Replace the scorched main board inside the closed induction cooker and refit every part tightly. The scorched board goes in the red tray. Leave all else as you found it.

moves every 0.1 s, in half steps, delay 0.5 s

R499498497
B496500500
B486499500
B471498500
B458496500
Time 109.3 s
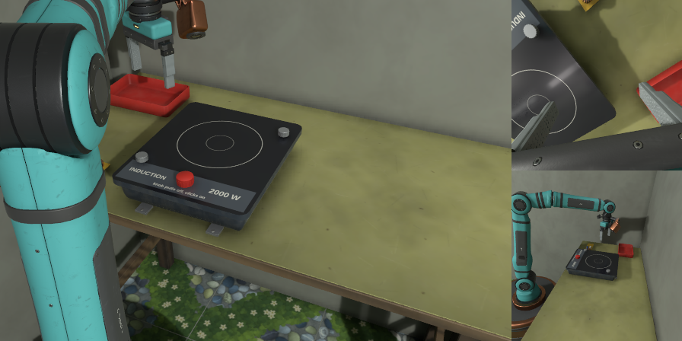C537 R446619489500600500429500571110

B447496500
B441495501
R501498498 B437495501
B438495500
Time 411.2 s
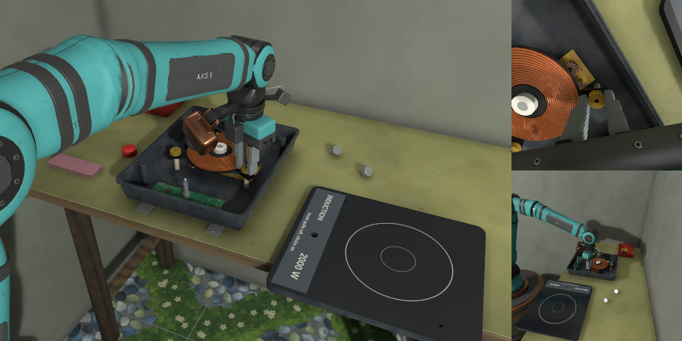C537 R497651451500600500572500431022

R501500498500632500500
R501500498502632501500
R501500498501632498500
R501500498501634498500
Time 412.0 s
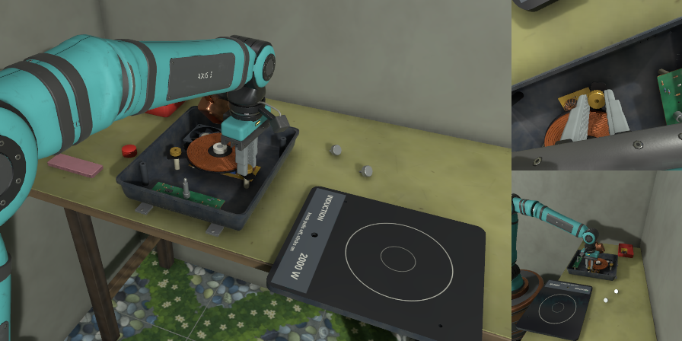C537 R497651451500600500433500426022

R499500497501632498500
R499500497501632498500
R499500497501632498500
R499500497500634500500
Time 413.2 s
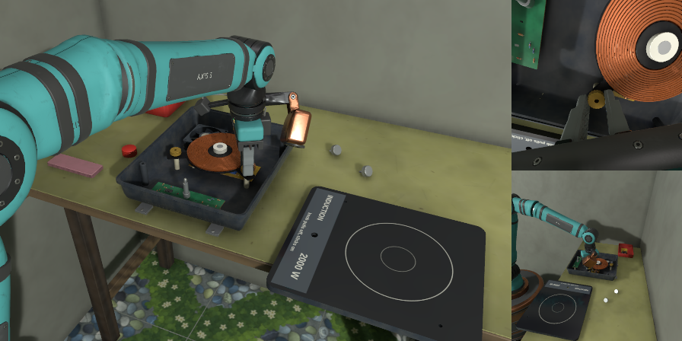C537 R497651451500600500494500600022

hold
R501496498500500500500
R501496498500462500500
R501496498500418500500
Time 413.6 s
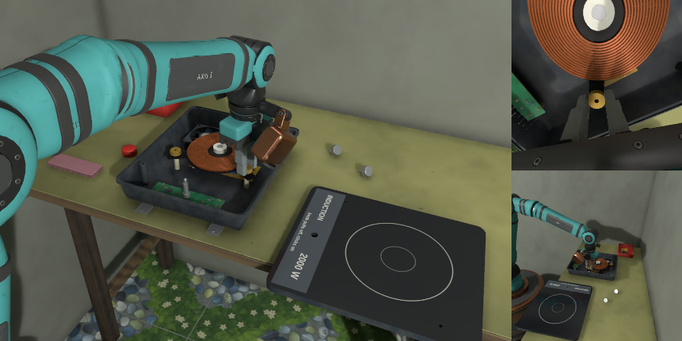C537 R497651451500600500575500566031

R499498497500384500500
R499498497500372500500
R499498497500370500500
R501496498500368500500
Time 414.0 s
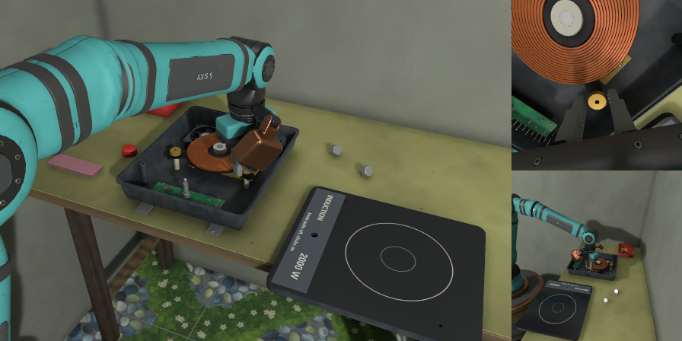C537 R497651451500600500583500556031

R501496498500368500500
R501496498500368500500
R500498496502370501500
R500498496502370501500
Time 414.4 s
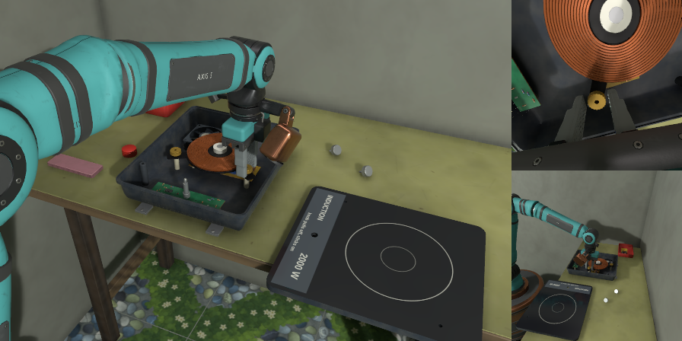C537 R497651451500600499538500593031

R500498496500370500500
R501496498500368500500
R500496500500368500500
R501496498500368500500
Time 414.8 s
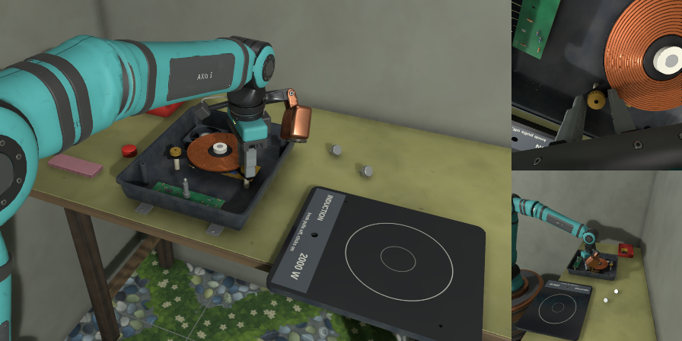C537 R497651451500600499449501586031

R499498497500370500500
R499498497499370502500
R499498497499370502500
R501498498499368502500
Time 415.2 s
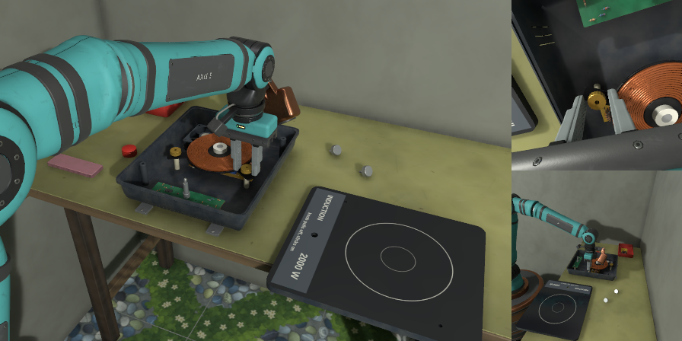C537 R497651451501600500402501522031

R501496498500368500500
R501496498500368500500
R501496498500370500500
R499498497500370500500
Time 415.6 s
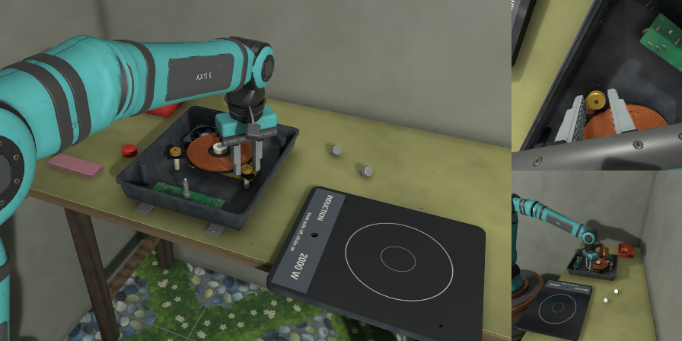C537 R497651451501600500412501453031

R499498497500370500500
R499498497500370500500
R501498498498396499500
R501498498498440499500
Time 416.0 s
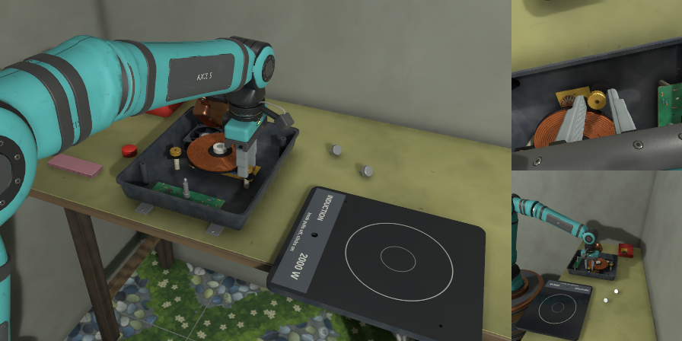C537 R497651451501600500475500403031

hold
hold
hold
R500496496500502500469
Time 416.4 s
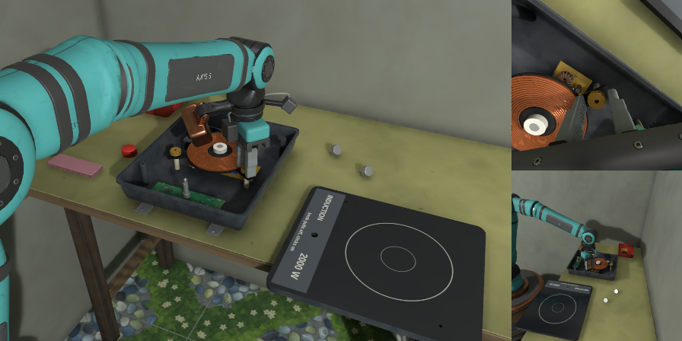C537 R497651451500600500560500420031

hold
hold
R501496498
R501496498500510500500
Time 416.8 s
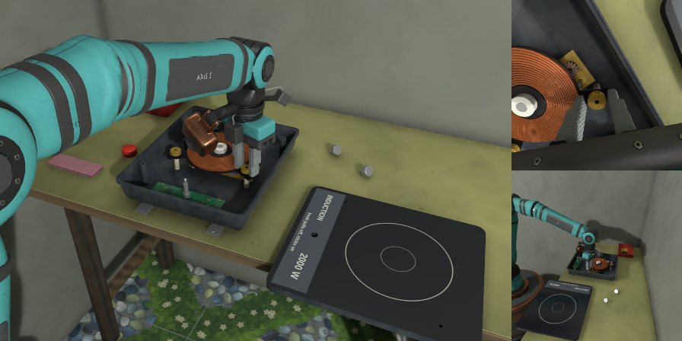C537 R497651451501600500573499432031

R501496498502550501500
R501496498502592501500
R501496498502620501500
R501496498502628501500
R501496498502630501500
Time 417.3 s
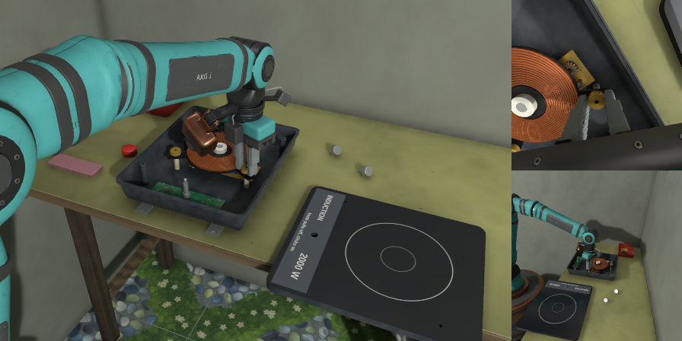C537 R497651451501600500572499431023

R501496498503632499500
R501496498503632499500
R501496498503632499500
R501496498503630499500
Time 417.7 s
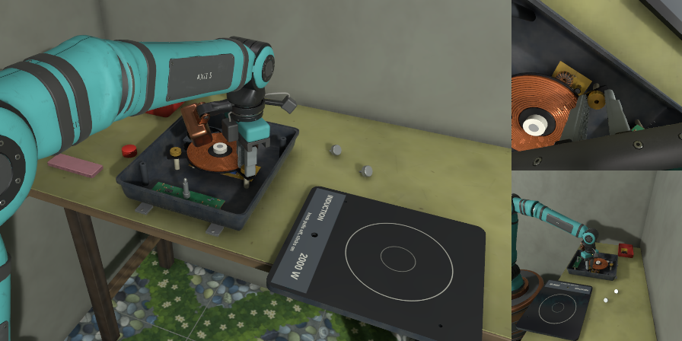C537 R497651451501600499535499406023

R501496498501630498500
R501496498501632498500
R501496498501632498500
R501496498501632498500
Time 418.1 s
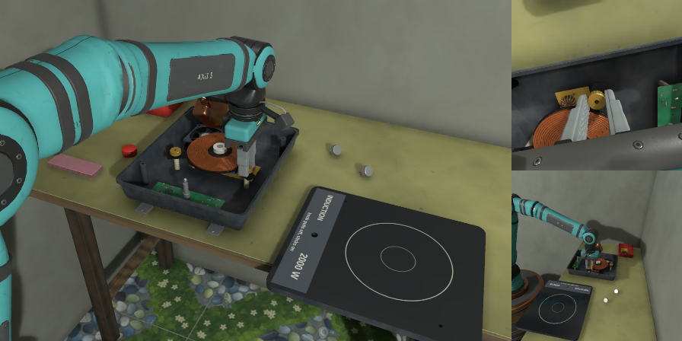C537 R497651451500600499447499415023

R501496498501630498500
R499496497501630498500
R499496497501630498500
R499496497499632497500
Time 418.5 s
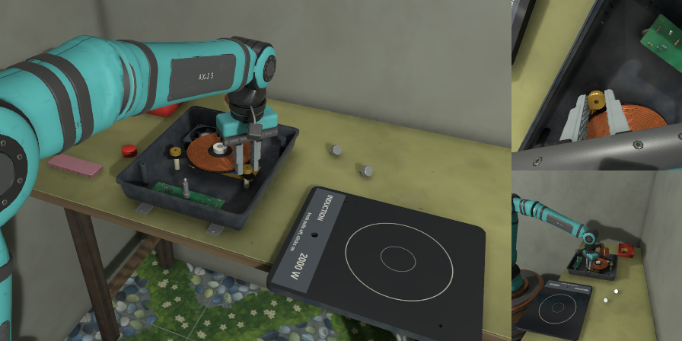C537 R497651451499600499402499481023

R499496497499632497500
R499496497498632499500
R499496497500630500500
R499496497500630500500
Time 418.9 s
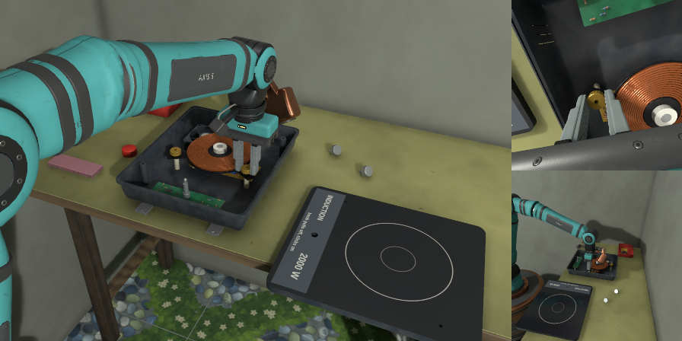C537 R497652451499600500413499549023

R499496497500632500500
R499496497500632500500
R499496497500626500510
R499496497500590500508
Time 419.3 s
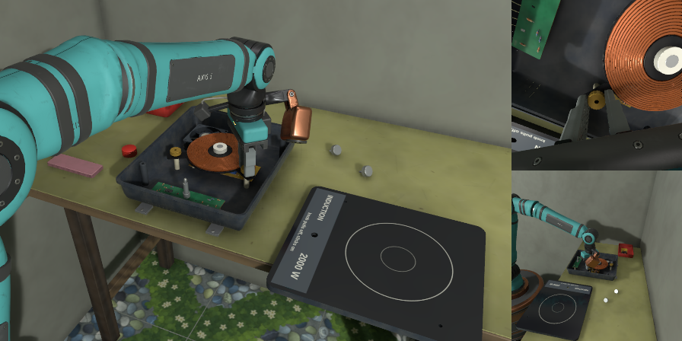C537 R497652451500600500477500597023

R501498498500546500500
hold
R501498498500496500500
R499496497500458500500
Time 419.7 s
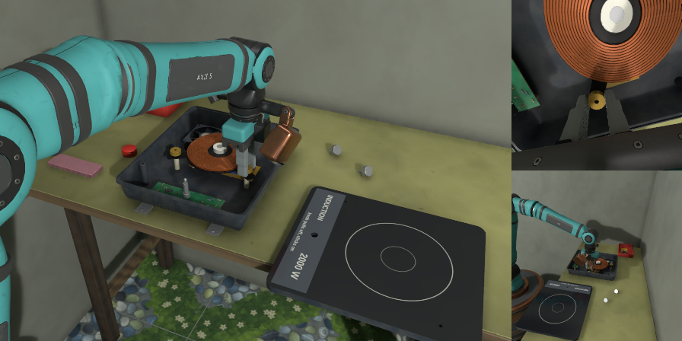C537 R497652451501600500563500578023

R499496497500416500500
R501498498500382500500
R501498498500372500500
R499498497500368500500
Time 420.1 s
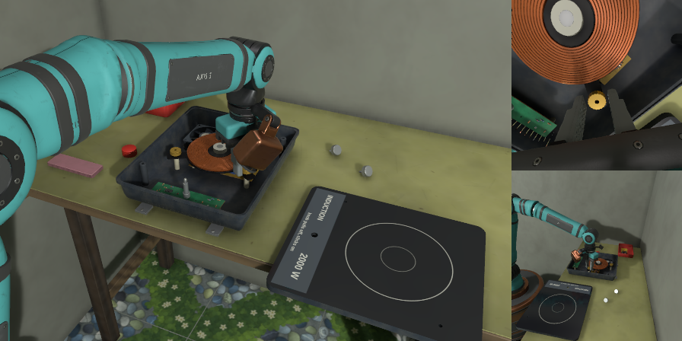C537 R497652451501600500583500555031

R500496496500368500500
R500496496500368500500
R501496498500370500500
R501498498500370500500
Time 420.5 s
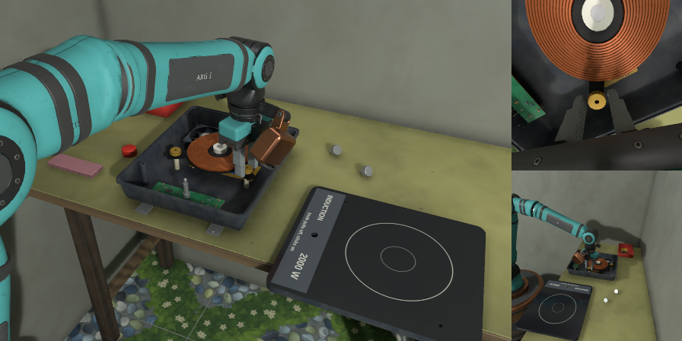C537 R497651451501600500554500584031

R501498498500370500500
R499498497500368500500
R499496497500368500500
R499498497500368500500
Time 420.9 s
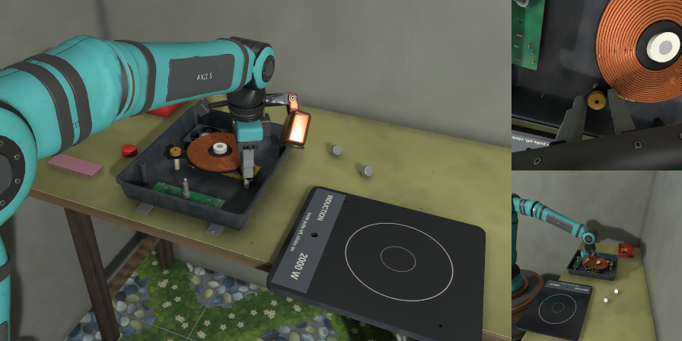C537 R497651451500600500475500597031

R501498498500370500500
R501498498499370502500
R501496498499370502500
R499496497499368502500
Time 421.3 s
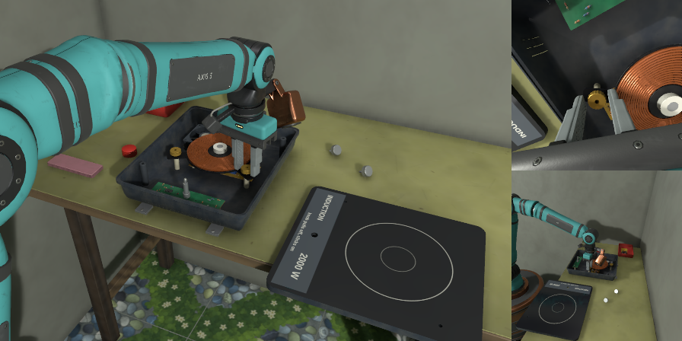C537 R497652451501600500408501539031

R499496497500368500500
R499498497500368500500
R501498498500370500500
R501498498499370502500
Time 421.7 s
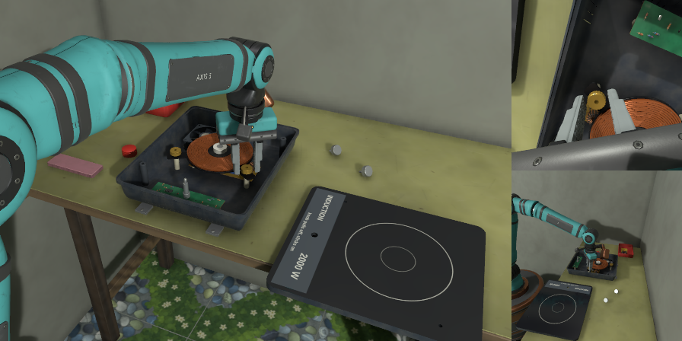C537 R497652451501600500405501470031

R501496498499370502500
R501496498500368500500
R499498497500370500500
R500498496500402500500
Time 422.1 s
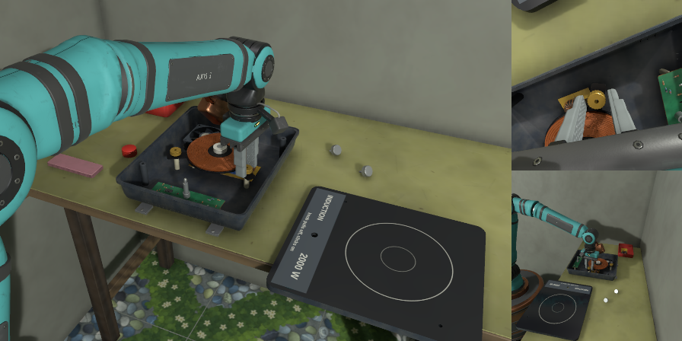C537 R497651451501600500457500410031

R499498497500446500500
hold
hold
hold
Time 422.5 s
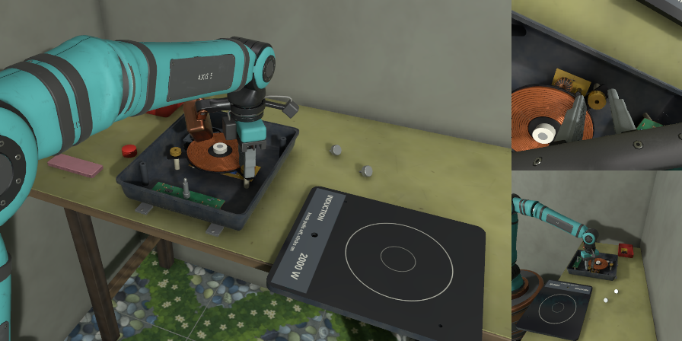C537 R497651451500600500536500407031

R501496498500500500469
hold
hold
hold
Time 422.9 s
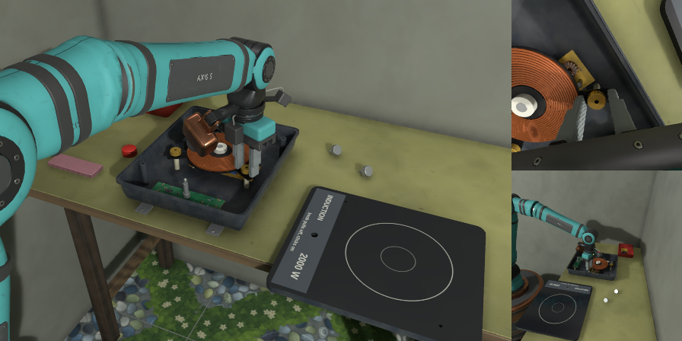C537 R497652451500600500573500432031

R501498498500514500500
R501498498500554500500
R501498498500596500500
R501498498500622500500
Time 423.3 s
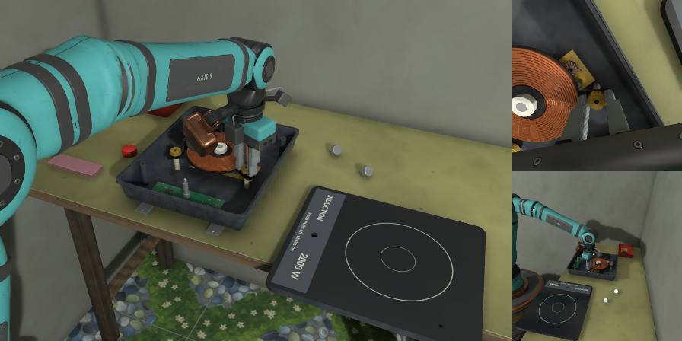C537 R497652451500600500573500432022

R501498498500630500500
R501498498500632500500
R501498498500632500500
R501498498500632500500
R501498498500632500500
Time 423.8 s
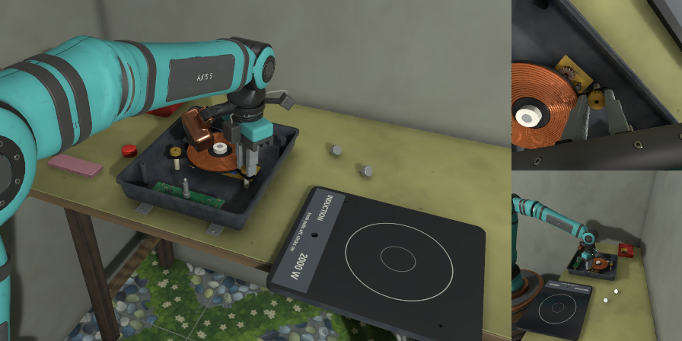C537 R497652451500600500551500414022

R501498498500632500500
R501498498501632498500
R501498498501632498500
R501498498501630498500
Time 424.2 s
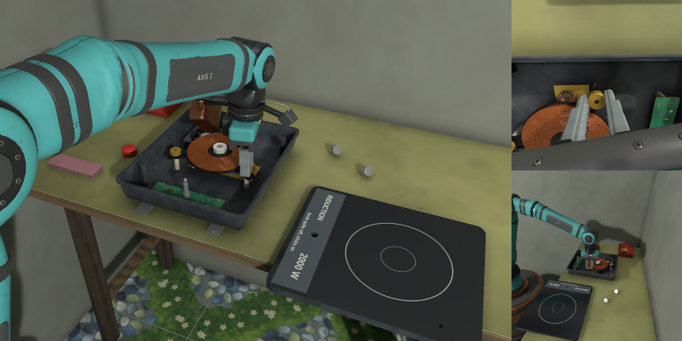C537 R497652451500600500464500407022

R501498498501630498500
R501498498501630498500
R501498498501632498500
R499498497501632498500
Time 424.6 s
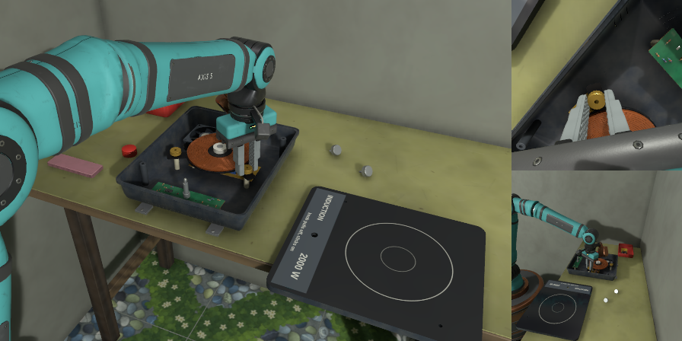C537 R497652451500600500411500454022

R499498497501632498500
R499498497501630498500
R499498497500630500500
R499498497500632500500
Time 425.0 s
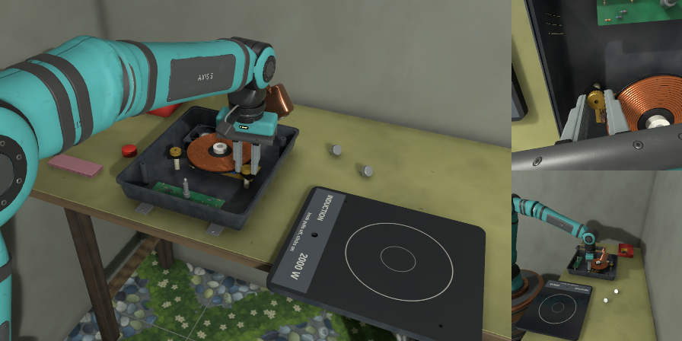C537 R497652451500600500405500533022

R499498497500632500500
R499498497500632500500
R499498497502630501500
R501498498502624501510
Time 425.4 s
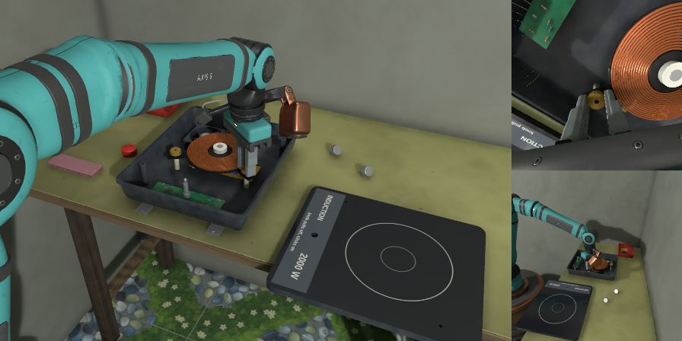C537 R497652451501600500469500595022

R501498498500586500509
R501496498500542500500
R499496497
R499496497500494500500
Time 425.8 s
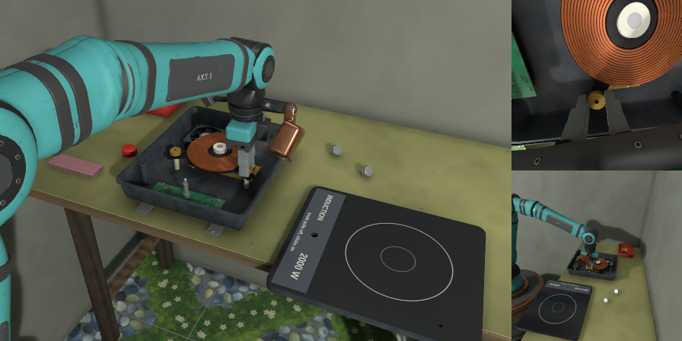C537 R497652451501600500539500592022

R499498497500454500500
R501498498500412500500
R501498498500380500500
R501496498500370500500
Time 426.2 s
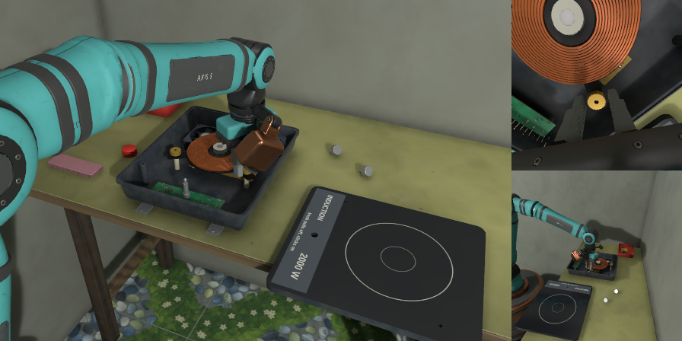C537 R497652451500600500583500556031

R499496497500368500500
R499496497500368500500
R499498497500370500500
R499498497500370500500
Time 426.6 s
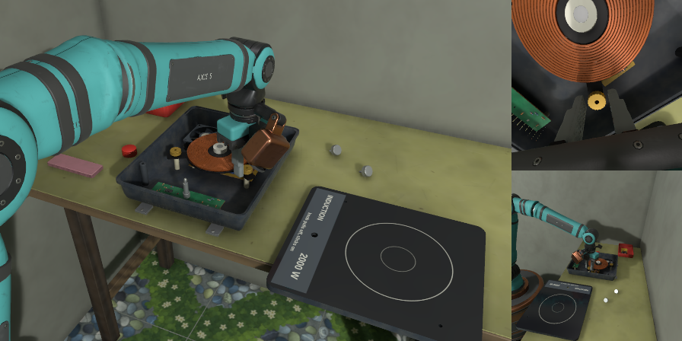C537 R497652451500600500560500580031

R501498498500370500500
R501496496500368500500
R501496496500368500500
R499496497500368500500
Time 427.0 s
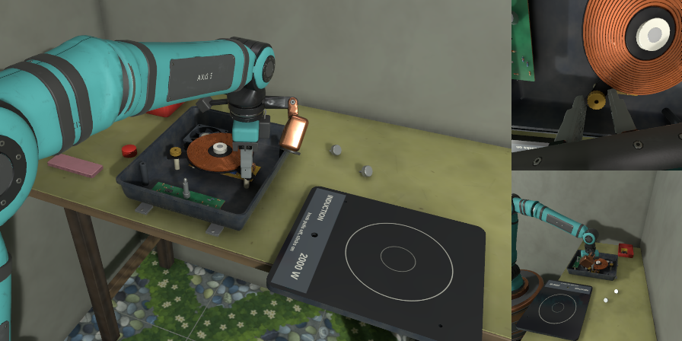C537 R497652451500600500483500599031

R499498497500370500500
R499498497499370502500
R501498498499370502500
R501496498499368502500
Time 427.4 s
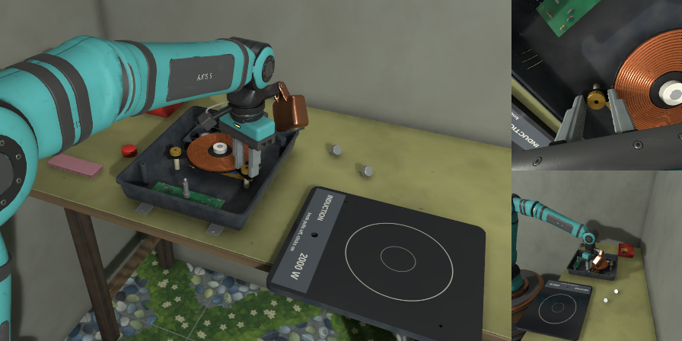C537 R497652451501600499423501564031

R501496498500368500500
R499496497500368500500
R499498497500370500500
R501498498499370502500
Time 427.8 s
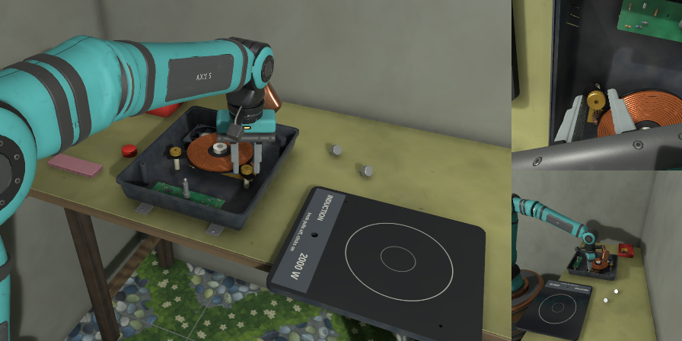C537 R497652451501600499401501488031

R501498498499370502500
R501498498499368502500
R499498497500368500500
R499496497500372500500
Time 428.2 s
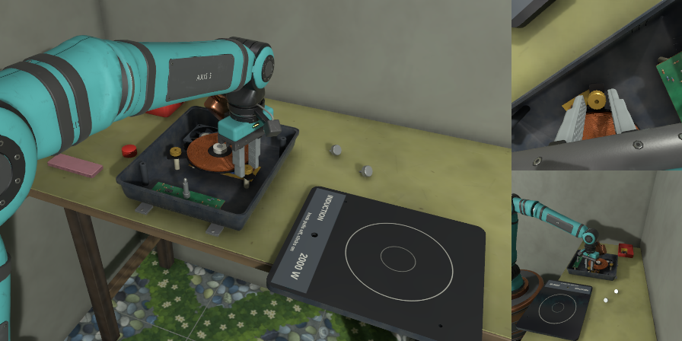C537 R497652451501600500441500419031

R499496497500406500500
R501496498500450500500
hold
hold
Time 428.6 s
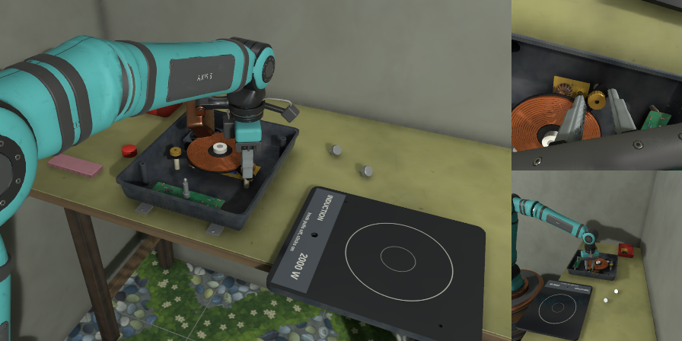C537 R497652451500600500529500404031

hold
R499498497500500500469
hold
hold
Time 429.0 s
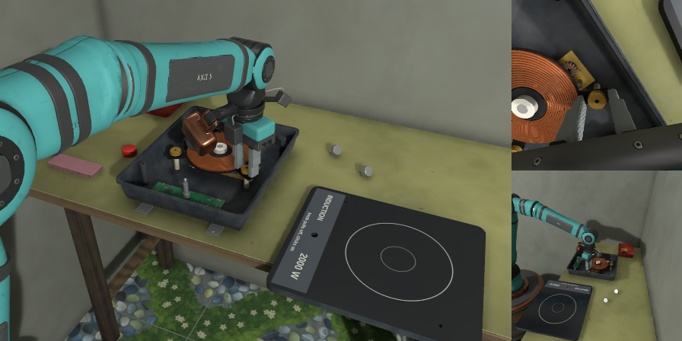C537 R497652451500600500573500431031

hold
R499498497500518500500
R499498497500560500500
R499498497500600500500
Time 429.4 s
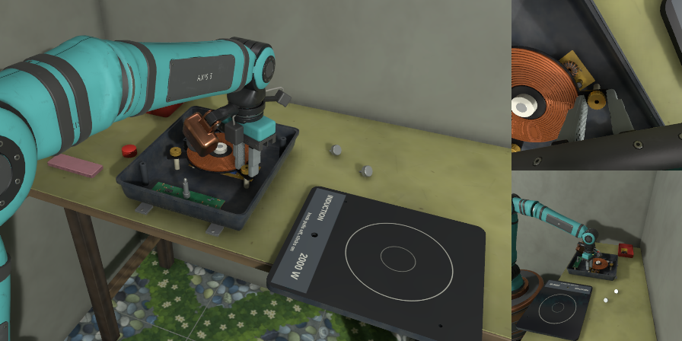C537 R497652451500600500573500432023

R499498497500622500500
R499498497500628500500
R499498497500630500500
R499498497500632500500
R499498497500632500500
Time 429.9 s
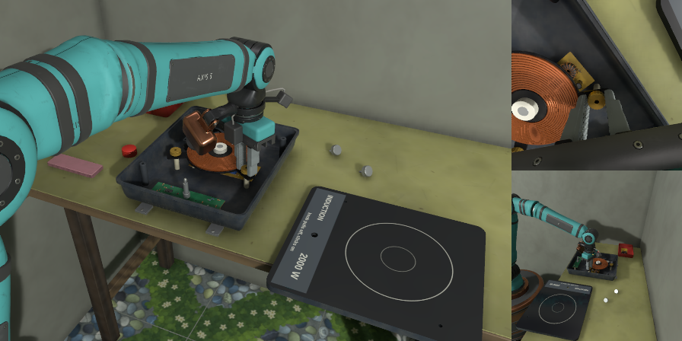C537 R497652451500600500557500418022

R499498497500630500500
R499498497500630500500
R499498497500630500500
R499498497500632500500
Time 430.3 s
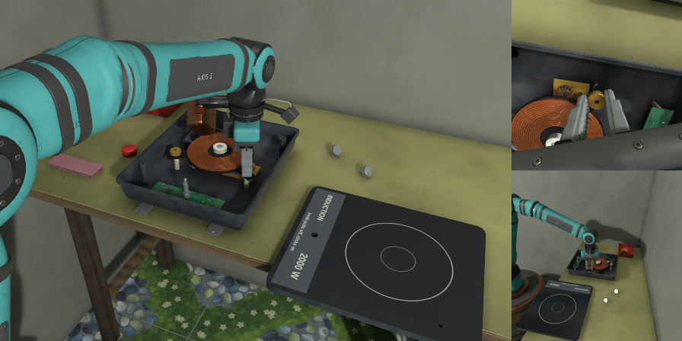C537 R497652451500600500492500400022

R499498497501632498500
R501498498501632498500
R501498498501630498500
R501498498501630498500
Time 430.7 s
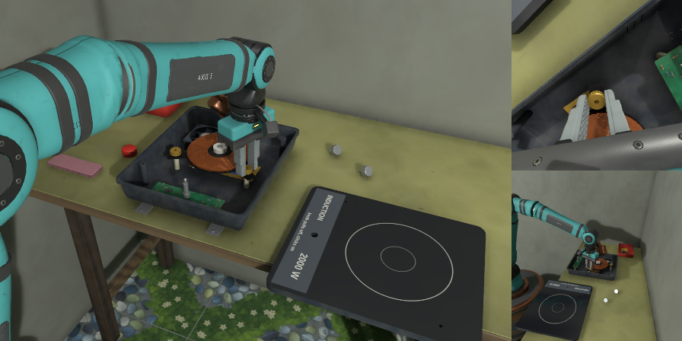C537 R497652451500600500422500438022

R501498498501630498500
R501498498501632498500
R501498498501632498500
R501498498501630498500
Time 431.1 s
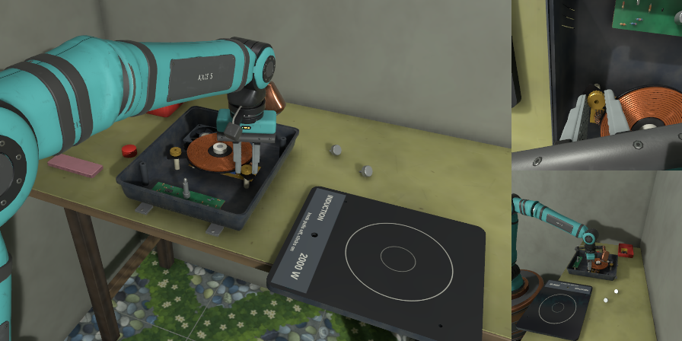C537 R497652451500600500403500525022

R501498498500614500500
R501498498500586500500
R501498498500560500500
R501498498500548500500
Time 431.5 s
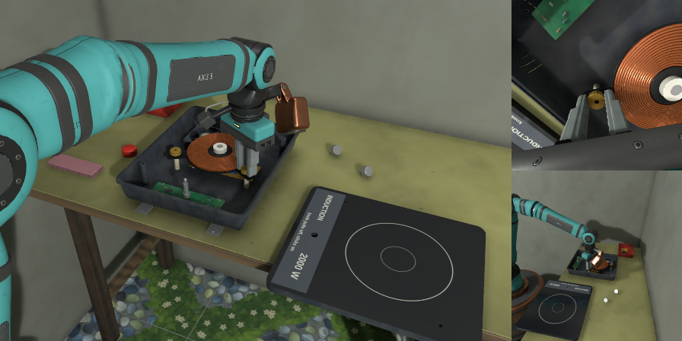C537 R497652451500600500451500587022

R501498498500544500500
R501498498500544500500
R501498498500544500500
R501498498500544500500
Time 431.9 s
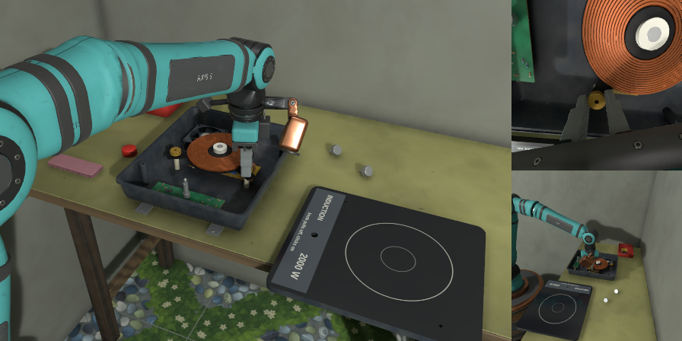C537 R497652451500600500510500599022

R501498498500544500500
R501498498500542500500
R501498498500542500500
R501498498500544500500
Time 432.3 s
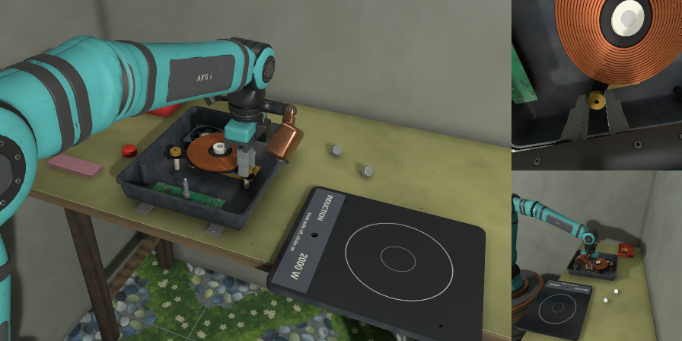C537 R497652451500600500542500591022

R501498498500544500500
R501498498500544500500
R501498498500544500500
R501498498500544500500
